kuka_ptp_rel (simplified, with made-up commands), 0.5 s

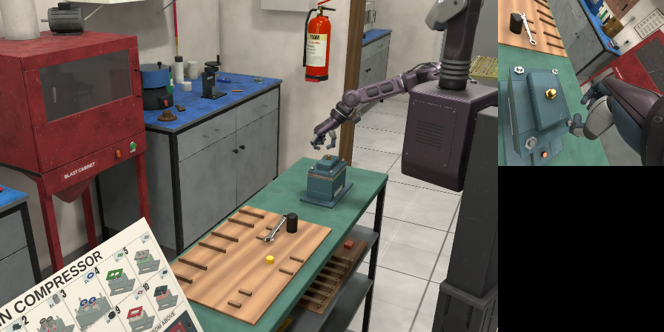R joints 92 49 -112 85 111 -36 -34, 556 -184 150, 2 -3 -100, 56 83 -2, 11, tips 15 23 91, 14 56 92, 5 37 63, -8 34 56, -18 33 50. Torso joints 775. Base. Camera -451 1106 775, 67 -63 -39, -68 -73 0

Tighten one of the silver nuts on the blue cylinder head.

PTP_REL {A1 -6.42, A2 -2.23, A3 7.68, A4 -11.15, A5 9.74, A6 -10.74, A7 -21.54}
GRIP(11.6)
